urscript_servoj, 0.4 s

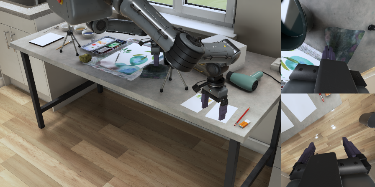R joints 17 64 -40 95 -71 -27 103, 360 -431 133, 0 0 -100, 0 -100 0, 94. L joints 19 3 -1 58 -26 -78 -14, 513 223 37, -3 -4 -100, -64 -77 5, 2. Torso joints 601. Base. Camera -485 -1285 956, 43 73 -53, 85 -52 -4
servoj([0.2891, 1.1120, -0.6982, 1.6592, -1.2332, -0.4706, 1.8027]) # right
rq_move(0) # right
servoj([0.3401, 0.0488, -0.0216, 1.0091, -0.4619, -1.3575, -0.2356]) # left
rq_move(250) # left
set_torso([0.601])
set_base([0.000, 0.000, 0.0000])

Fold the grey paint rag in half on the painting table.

servoj([0.2482, 0.0973, -0.1887, 1.1995, -0.3855, -1.3714, -0.1506]) # left
rq_move(255) # left
set_base([0.000, 0.000, -0.0003])
